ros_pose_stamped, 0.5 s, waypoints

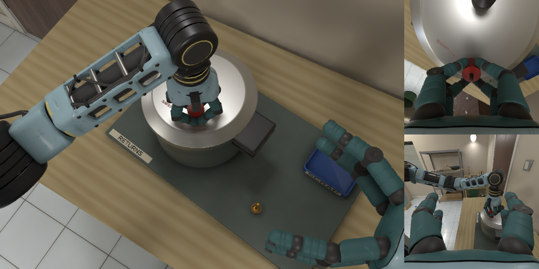R 475 -90 437, -1 100 -7, 100 1 -4, 112, tips 19 -66 131, 19 66 131, -19 66 131, -19 -66 131. L 588 131 208, 0 0 -100, 64 -77 0, 9, tips 19 12 130, 19 -13 130, -19 -7 130, -19 7 129. Base. Camera 344 -61 807, 32 24 -92, 52 -86 -5
right_pose: {position: {x: 0.4751, y: -0.0902, z: 0.4365}, orientation: {x: -0.526, y: -0.508, z: -0.470, w: 0.495}}
right_gripper: {position: 0.1117}
right_thumb: {thumb_x: 0.0186, thumb_y: -0.0659, thumb_z: 0.1312}
right_index: {index_x: 0.0186, index_y: 0.0657, index_z: 0.1312}
right_middle: {middle_x: -0.0186, middle_y: 0.0657, middle_z: 0.1312}
right_ring: {ring_x: -0.0186, ring_y: -0.0657, ring_z: 0.1312}
left_pose: {position: {x: 0.5877, y: 0.1313, z: 0.2077}, orientation: {x: -0.941, y: -0.339, z: 0.000, w: 0.001}}
left_gripper: {position: 0.0086}
left_thumb: {thumb_x: 0.0192, thumb_y: 0.0121, thumb_z: 0.1301}
left_index: {index_x: 0.0186, index_y: -0.0126, index_z: 0.1302}
left_middle: {middle_x: -0.0186, middle_y: -0.0068, middle_z: 0.1304}
left_ring: {ring_x: -0.0186, ring_y: 0.0066, ring_z: 0.1294}
base: {forward: 0.0000, left: 0.0000, turn_left: 0.000}

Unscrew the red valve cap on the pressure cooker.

right_pose: {position: {x: 0.4759, y: -0.0898, z: 0.4362}, orientation: {x: -0.526, y: -0.509, z: -0.470, w: 0.494}}
left_pose: {position: {x: 0.5885, y: 0.1315, z: 0.2081}, orientation: {x: -0.992, y: -0.129, z: 0.001, w: 0.001}}
left_gripper: {position: 0.0217}
left_thumb: {thumb_x: 0.0182, thumb_y: 0.0182, thumb_z: 0.1311}
left_index: {index_x: 0.0186, index_y: -0.0187, index_z: 0.1313}
left_middle: {middle_x: -0.0186, middle_y: -0.0212, middle_z: 0.1310}
left_ring: {ring_x: -0.0186, ring_y: 0.0189, ring_z: 0.1309}
base: {forward: 0.0001, left: 0.0000, turn_left: 0.000}
